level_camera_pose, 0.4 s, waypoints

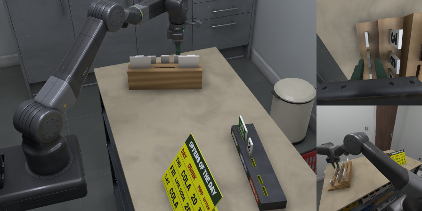R 52 957 1598, 0 100 0, -3 0 -100, 26. Base. Camera 1047, -2 62 79, 100 4 0
R513739650500600500497500400026 B500500500

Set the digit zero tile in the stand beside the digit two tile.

R513747650499600500497500400026
